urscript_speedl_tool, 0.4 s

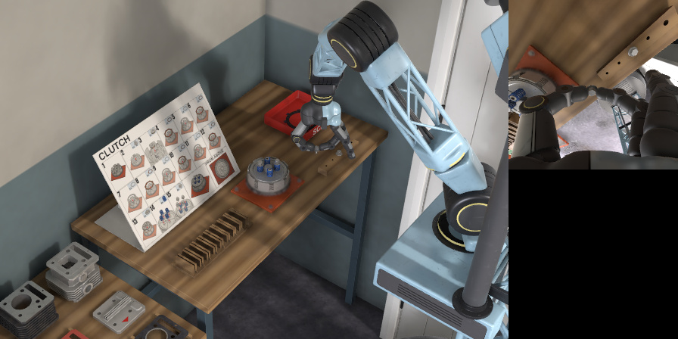R 198 1393 1740, -1 100 0, 100 1 10, 12, tips 0 -20 158, 30 97 175, 0 15 160, -30 98 175. Base. Camera 1486, 1 65 76, 100 -1 0

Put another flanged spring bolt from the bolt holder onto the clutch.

speedl(in_tool([-0.035, -0.190, -0.066, 0.03, 0.01, -0.04]), a=5)
rq_move(255)
set_thumb([0.000, 0.000, 0.000])
set_index([0.000, -0.004, 0.003])
set_middle([0.000, 0.000, 0.000])
set_ring([0.000, -0.006, 0.002])
set_base([0.000, 0.000, 0.000])
